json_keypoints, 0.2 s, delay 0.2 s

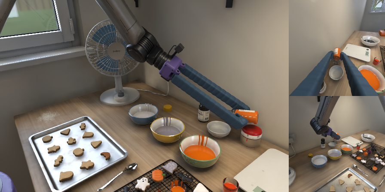R 393 -770 98, -19 -82 -54, -93 32 -17, 41. Camera -264 -571 476, 89 17 -43, 16 -99 -5
{"arm": {"points": [415.5, -671.8, 162.2, 421.4, -780.5, 103.0, 364.2, -760.5, 92.6]}}

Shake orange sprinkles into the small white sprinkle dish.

{"arm": {"points": [426.6, -644.3, 140.7, 423.5, -764.2, 114.1, 374.1, -749.7, 105.6]}}
